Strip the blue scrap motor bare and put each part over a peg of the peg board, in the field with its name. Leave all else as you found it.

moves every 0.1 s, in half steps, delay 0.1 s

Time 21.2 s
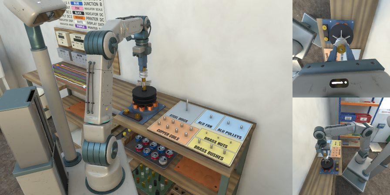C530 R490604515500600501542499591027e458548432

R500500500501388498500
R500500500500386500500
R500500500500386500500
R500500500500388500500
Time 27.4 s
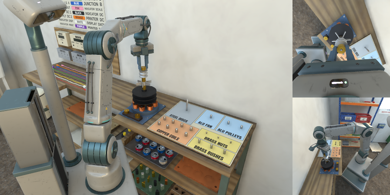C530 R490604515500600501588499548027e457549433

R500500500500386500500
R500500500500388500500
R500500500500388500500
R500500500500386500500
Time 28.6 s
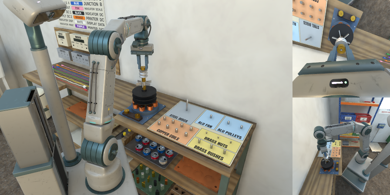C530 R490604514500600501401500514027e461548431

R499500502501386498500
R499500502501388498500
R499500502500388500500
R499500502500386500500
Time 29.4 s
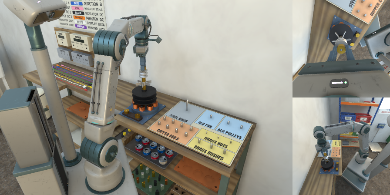C530 R490604515500600501506501400027e466548430

R500500500500386500500
R500500500500388500500e501500498
R500500500500394500513
R500500500500426500500
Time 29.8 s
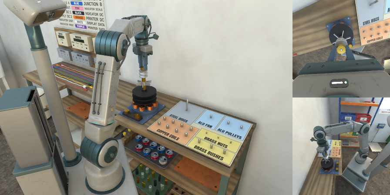C530 R490603515500600501571500429027e467549430

hold
R498500499500534500500
R498500499500586500500
R500500500500608500500
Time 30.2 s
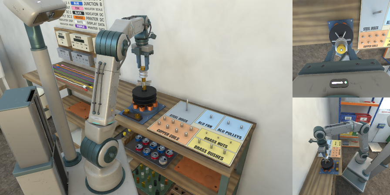C530 R490604515500600501573500432040e467549430

R502500501500612500500
R500498500500614500500
R498498499500614500500
R501500498500614500500
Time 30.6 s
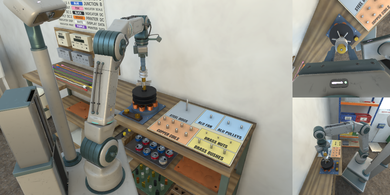C530 R490603515500600501488501401040e465548430

R501500498500612500500
R500500500500612500500
R500500500500612500500
R500500500500614500500
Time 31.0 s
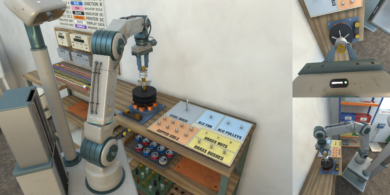C530 R490603515500600501425501434040e464548430

R500500500500614500500
R500500500500612500500
R500500500500612500500
R500500500500614500500
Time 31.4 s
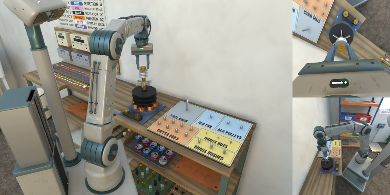C530 R490604515500600501401500511040e462548431

R500498500500614500500
R500500500500612500500
R500500500502612501500
R501500498502614501500
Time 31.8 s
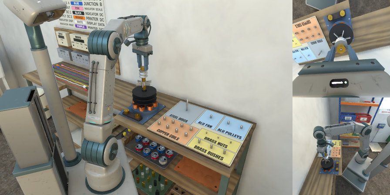C530 R490604515501600501441500581040e461548432

R501498498500614500500
R500500500500612500500
R499500502500612500500e486502506
R500500500500612500500
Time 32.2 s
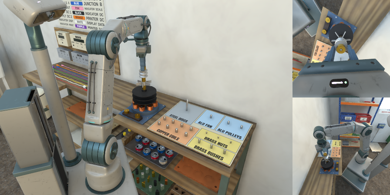C530 R490604515500600501521499598040e459548432

R498500499500612500500
R501500498500614500500
R501500498502614501500
R500500500502612501500
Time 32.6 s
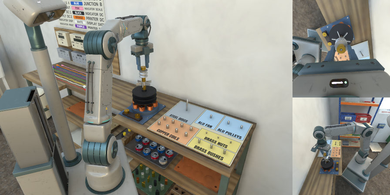C530 R490604515500600501587499550040e457548433

R500500500500606500476
R500500500500574500500
R500500500500536500500
R500500500500512500500
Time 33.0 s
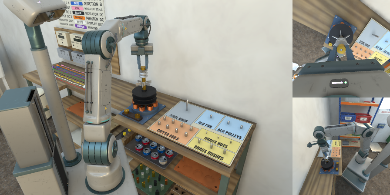C530 R490604515500600501599500488027e456548433

hold
hold
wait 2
R500500500500456500500
R500500500500410500500
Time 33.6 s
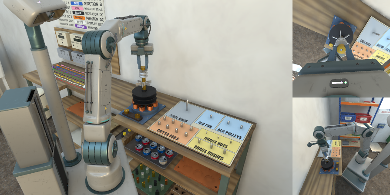C530 R490604515500600501600500498027e456548433

R500500500500390500500
R500500500500390500500
R500500500500390500500
R500500500501390498500
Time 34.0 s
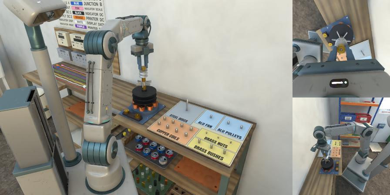C530 R490604515500600501578499563027e457548433

R500500500501390498500
R500500500500390500500
R500500500500388500500
R500500500501388498500
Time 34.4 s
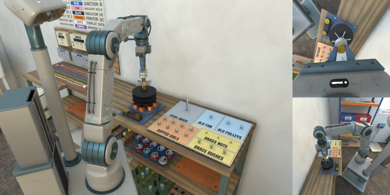C530 R490603515500600501507499600027e459548432

R500500500501390498500
R500500500500390500500
R500500500500390500500e500500500
R500500500501390498500
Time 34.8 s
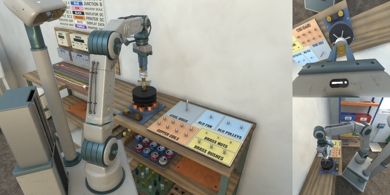C530 R490603514500600501432499573027e461548431

R500500500501390498500
R500500500500388500500
R500500500500388500500
R500500500501390498500
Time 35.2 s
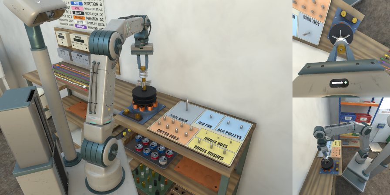C530 R490603514500600501400500501027e462548431

R500500500501390498500
R500500500500390500500
R500500500500390500500
R500498500501396498500
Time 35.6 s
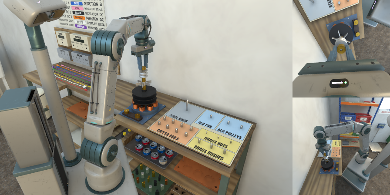C530 R490603515500600501431501428027e463548431

R500496500501434498500
R500492500500476500500
hold
hold
